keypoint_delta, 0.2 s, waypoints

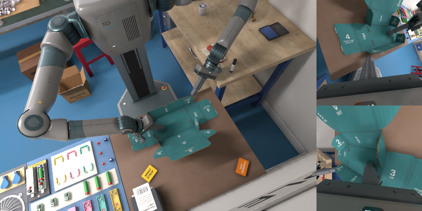R -100 982 379, 58 78 22, -73 62 -29, 0. L 88 962 573, -49 73 -47, -80 -60 -10, 0. Base. Camera 999, -11 88 46, 99 12 0

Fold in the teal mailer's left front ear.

R501506500503497501496502498 L486515481480479498485488495 B500500500
